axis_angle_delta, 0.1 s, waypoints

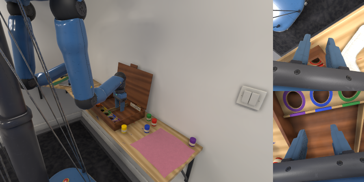R 425 -126 98, 0 1 -100, 20 98 1, 50. L 333 265 126, 0 0 -100, 84 55 0, 34. Base. Camera -229 -745 627, 74 54 -40, 61 -79 5

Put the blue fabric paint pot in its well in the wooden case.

right position: 0.7 -9.3 -0.1; rotation: -0.94 -0.34 0.01 0.6; gripper: 5.6
left position: 0.0 0.0 0.0; rotation: 0.55 -0.13 0.83 0.2
base: 0.0 0.0 0.0
